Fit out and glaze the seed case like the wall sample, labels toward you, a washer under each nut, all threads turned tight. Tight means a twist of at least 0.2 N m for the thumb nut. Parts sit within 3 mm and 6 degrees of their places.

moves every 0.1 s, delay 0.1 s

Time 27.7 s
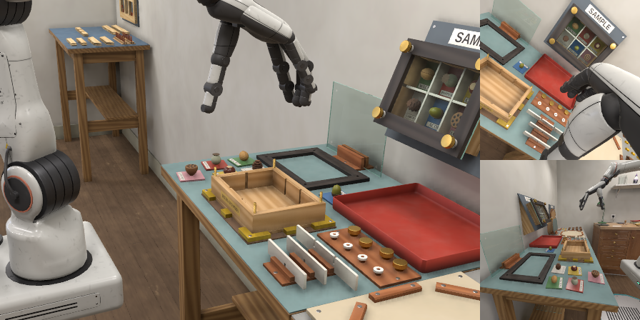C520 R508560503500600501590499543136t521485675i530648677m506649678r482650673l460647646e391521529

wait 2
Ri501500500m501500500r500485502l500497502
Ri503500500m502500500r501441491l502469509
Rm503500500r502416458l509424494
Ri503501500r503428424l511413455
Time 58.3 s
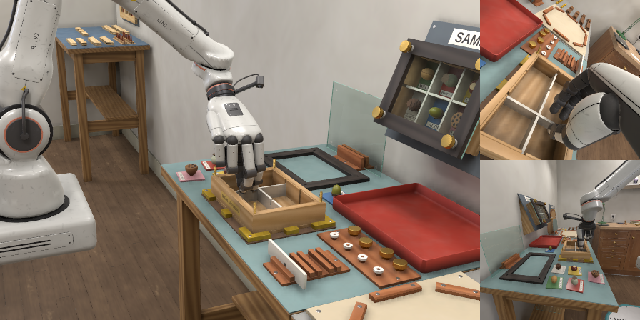C520 R506620562504600496537494407017t521548677i534586678m509585678r486557592l469556584e409501556

R507484471499485500500
R508495466499482500500
R508499466500482499500
R508500467500483499500
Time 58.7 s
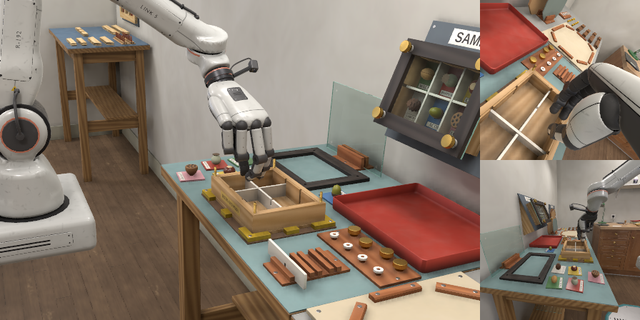C520 R509611552505600496555494417017t521548677i534586678m509585678r486557593l470555585e399499549

R507500470499484499500
R506500474499487499500
R504500478499489499500
R506500476500487499500
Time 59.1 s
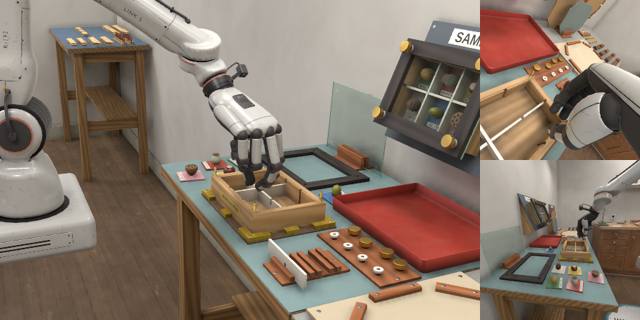C520 R512611539505600497573494432017t521548677i534586678m509585678r486557593l470555585e392498546

R507501472500486500500
R507501472500486501500
R506500475501487501500
R505499478501489500500
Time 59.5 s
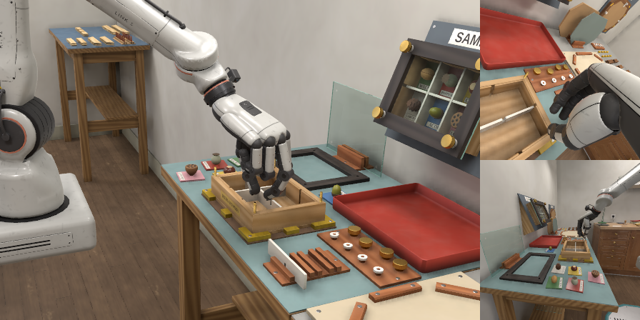C520 R515612528505600499586495449017t521548677i534586678m509585678r486557593l470555585e392498546

R505499480500490500500
R505499481500490500500
R504499482500491500500
R504499482500492500500
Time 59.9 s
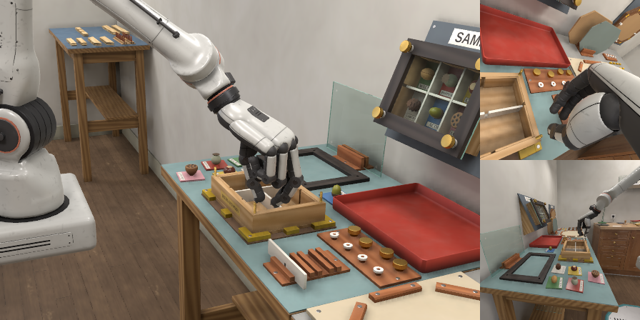C520 R518612519504600500593497464017t521548677i534586678m509585678r486557593l470555585e395499544

R504499483500491500500
R504500483500490499500
R504500482499491499500
R504500482499491499500
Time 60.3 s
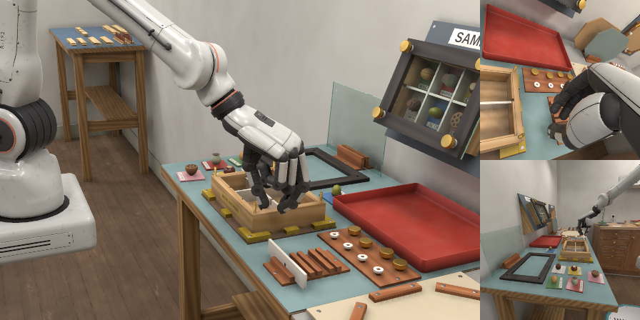C520 R520611511503600501597497478017t521548677i534586678m509585678r486557593l470555585e399499542

R504500481500489498500
R505500478500488498500
R506499476500487498500
R507499472499484498500
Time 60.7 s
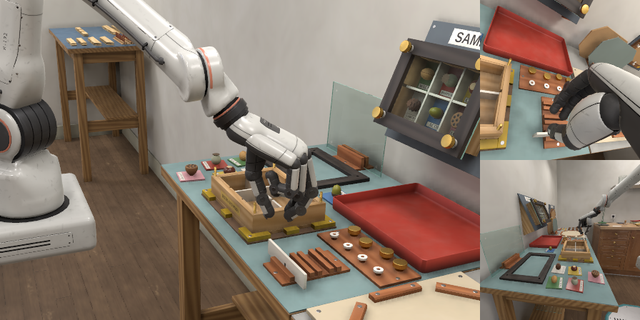C520 R522612502505600501600495493017t521548677i534586678m509585678r486557593l470555585e404500538

R508500468499483498500
R509500466500483498500
R508503470500484499500
R505510476500487500500
